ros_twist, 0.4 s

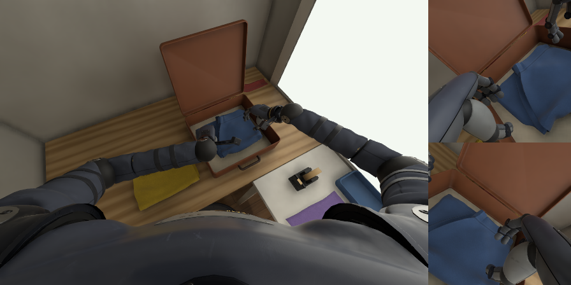R 535 -174 959, 2 13 -99, 84 54 9, 45, tips 15 17 124, 24 77 125, 6 77 125, -10 40 66, -21 39 60. L 442 5 960, 11 -12 -99, -98 -16 -9, 45, tips 14 -17 124, 21 -77 125, 4 -77 125, -12 -77 122, -27 -79 109. Base. Head 0 63. Camera 113 -1 1588, 45 0 -89, 0 -100 0

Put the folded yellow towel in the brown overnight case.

right_twist: {linear: {x: -0.011, y: 0.060, z: 0.017}, angular: {x: -0.02, y: 0.01, z: 0.00}}
right_gripper: {position: 0.046}
right_thumb: {thumb_x: 0.000, thumb_y: 0.000, thumb_z: 0.000}
right_index: {index_x: 0.000, index_y: 0.000, index_z: 0.000}
right_middle: {middle_x: 0.000, middle_y: 0.000, middle_z: 0.000}
right_ring: {ring_x: 0.000, ring_y: 0.000, ring_z: 0.000}
right_little: {little_x: 0.000, little_y: 0.000, little_z: 0.000}
left_twist: {linear: {x: -0.013, y: 0.066, z: 0.014}, angular: {x: 0.00, y: 0.00, z: 0.00}}
left_gripper: {position: 0.045}
left_thumb: {thumb_x: 0.000, thumb_y: 0.000, thumb_z: 0.000}
left_index: {index_x: 0.000, index_y: 0.000, index_z: 0.000}
left_middle: {middle_x: 0.000, middle_y: 0.000, middle_z: 0.000}
left_ring: {ring_x: 0.000, ring_y: 0.000, ring_z: 0.000}
left_little: {little_x: 0.000, little_y: 0.000, little_z: 0.000}
cmd_vel: {linear: {x: 0.000, y: 0.000}, angular: {z: 0.000}}
head: {pan: 0.00, tilt: 0.00}
